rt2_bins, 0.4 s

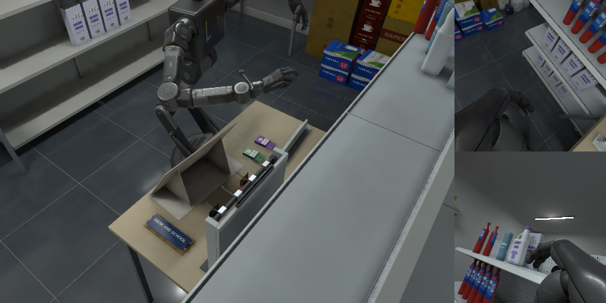R 554 -207 397, 52 74 -43, 50 15 85, 63, tips 15 8 124, 24 86 125, 7 86 125, -10 40 66, -22 39 59. L 419 334 372, 26 -68 -69, -42 -72 55, 63, tips 15 -7 124, 24 -86 126, 6 -85 125, -10 -40 66, -21 -39 60. Base. Camera 903 -1482 1279, -32 62 -71, 89 45 0

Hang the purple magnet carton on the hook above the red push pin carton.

0 142 139 104 136 180 104 87 128 128 128 128 128 128 128 128 128 128 128 128 128 128 128 128 128 128 128 128 128 87 128 128 128 128 128 128 128 128 128 128 128 128 128 128 128 128 128 128
